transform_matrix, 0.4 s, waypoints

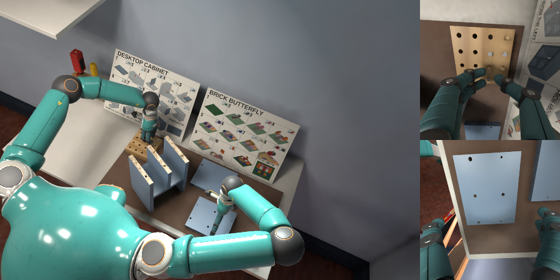R 355 -327 100, 0 0 -100, 100 1 0, 126, tips 0 -87 138, 12 86 139, -12 86 139. L 546 91 89, 0 -1 -100, 100 0 0, 13, tips 0 16 145, 12 -15 147, -12 -14 147. Base. Camera -193 -351 1284, 58 14 -80, 41 -90 13
right matrix: -0.010 1.000 0.002 0.355 1.000 0.010 -0.001 -0.327 -0.001 0.002 -1.000 0.100; gripper: 0.126; thumb: 0.000 -0.087 0.138; index: 0.012 0.086 0.139; middle: -0.012 0.086 0.139
left matrix: -0.005 1.000 -0.002 0.546 1.000 0.005 -0.007 0.091 -0.007 -0.002 -1.000 0.089; gripper: 0.013; thumb: 0.000 0.016 0.145; index: 0.012 -0.015 0.147; middle: -0.012 -0.014 0.147
base: 0.000 0.000 0.000

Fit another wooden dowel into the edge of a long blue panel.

right matrix: -0.010 1.000 0.001 0.355 1.000 0.010 -0.001 -0.327 -0.001 0.001 -1.000 0.100
left matrix: -0.006 1.000 -0.007 0.546 1.000 0.006 -0.001 0.093 -0.001 -0.007 -1.000 0.060
